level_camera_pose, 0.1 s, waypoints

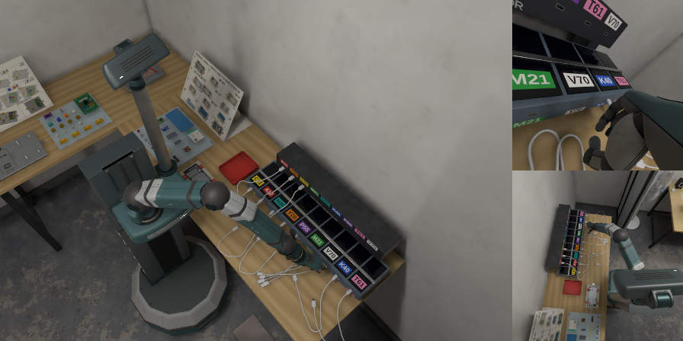R 182 1665 660, 2 100 5, 94 0 -33, 3, tips 18 34 106, 18 61 108, 6 43 74. Base. Camera 1703, -2 82 57, 100 3 0
R545916415502600505594500467003t500500500i500500500m500500500 B500500500

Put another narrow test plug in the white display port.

R545921415502600505595500468003m500500499 B501500500
